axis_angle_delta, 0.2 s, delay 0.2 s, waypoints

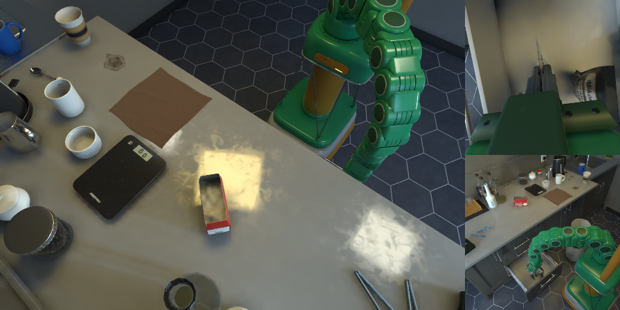R 576 357 392, 53 0 -85, 0 -100 0, 6. Camera 1120 305 1674, -37 -31 -88, -63 78 -1

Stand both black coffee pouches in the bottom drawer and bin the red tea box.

position: -0.1 -0.1 -1.0; rotation: -0.16 0.98 0.13 0.1; gripper: 0.0
